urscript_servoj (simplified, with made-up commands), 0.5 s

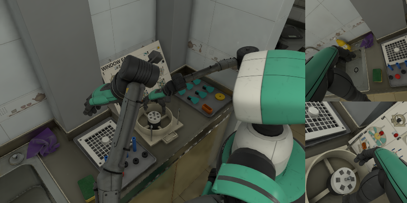R joints 85 68 -93 117 50 -53 54, 505 -220 883, 0 2 -100, 99 15 1, 79, tips 15 0 124, 24 94 126, 7 94 125, -10 40 66, -21 39 59. L joints 107 49 -50 114 81 -114 57, 424 172 1247, 0 0 -100, -100 0 0, 96, tips 15 12 123, 21 -106 124, 4 -106 125, -13 -107 122, -28 -104 102. Torso joints 253. Base. Camera 110 507 1719, 36 -64 -69, -87 -49 1
right: servoj([1.4780, 1.1943, -1.6257, 2.0498, 0.8751, -0.9269, 0.9485])
right: rq_move(44)
right: set_thumb([0.015, 0.000, 0.124])
right: set_index([0.024, 0.094, 0.126])
right: set_middle([0.007, 0.094, 0.125])
right: set_ring([-0.010, 0.040, 0.066])
right: set_little([-0.021, 0.039, 0.059])
left: servoj([1.8606, 0.8533, -0.8785, 1.9940, 1.4102, -1.9827, 1.0019])
left: rq_move(0)
left: set_thumb([0.015, 0.012, 0.123])
left: set_index([0.021, -0.106, 0.124])
left: set_middle([0.004, -0.106, 0.125])
left: set_ring([-0.013, -0.107, 0.122])
left: set_little([-0.028, -0.104, 0.102])
set_torso([0.253])
set_base([0.000, 0.000, 0.0000])

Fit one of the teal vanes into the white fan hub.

right: servoj([1.5439, 1.1992, -1.6672, 2.0611, 0.9066, -0.9345, 0.9460])
right: rq_move(45)
right: set_thumb([0.015, -0.001, 0.124])
right: set_index([0.023, 0.095, 0.126])
right: set_middle([0.006, 0.091, 0.125])
left: servoj([1.8651, 0.8514, -0.8769, 1.9915, 1.4117, -1.9859, 1.0015])
set_torso([0.252])
set_base([0.000, 0.000, 0.0002])
